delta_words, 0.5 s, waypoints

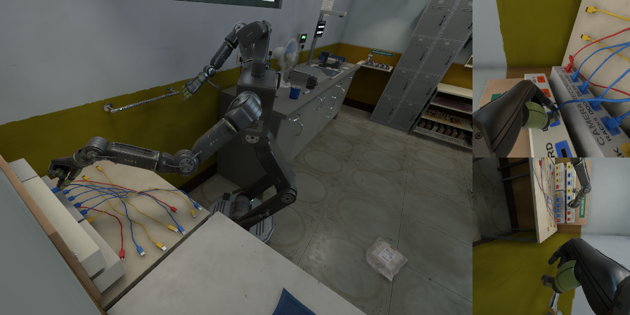R -272 516 1280, -66 73 15, -22 1 -98, 13, tips 15 27 125, 15 67 125, 6 44 74, -10 40 66, -22 39 59. L -586 595 561, -41 74 -54, 79 1 -61, 0, tips 17 -39 125, 17 -54 126, 6 -43 69, -10 -41 62, -22 -40 56. Base. Camera 763, 5 59 80, 100 -9 0

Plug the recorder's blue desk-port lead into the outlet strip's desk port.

R left 1 near 2 tipaway 0 close 1t500500500i500500500m500500500r500500500l500500500 L left 1 down 2 near 5 tipnear 1t498490497i501508497m500500500r500500499l500500499 B500500500
